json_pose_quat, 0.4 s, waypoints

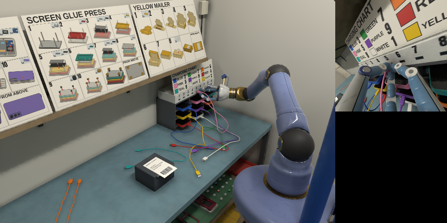R 654 -304 178, 87 49 -2, 21 -41 -89, 0, tips 0 -11 146, 3 1 145, -9 5 146. Base. Camera -132 875 759, 59 -67 -45, -75 -66 0
{"arm": {"position": [0.654, -0.304, 0.178], "rotation": [0.503, -0.683, 0.203, -0.489], "gripper": 0.000, "thumb": [0.000, -0.011, 0.146], "index": [0.003, 0.001, 0.145], "middle": [-0.009, 0.005, 0.146]}, "base": [0.000, 0.000, 0.000]}

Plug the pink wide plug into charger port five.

{"arm": {"position": [0.659, -0.302, 0.178], "thumb": [0.001, 0.003, 0.137], "index": [-0.003, -0.002, 0.141], "middle": [0.006, -0.010, 0.133]}}
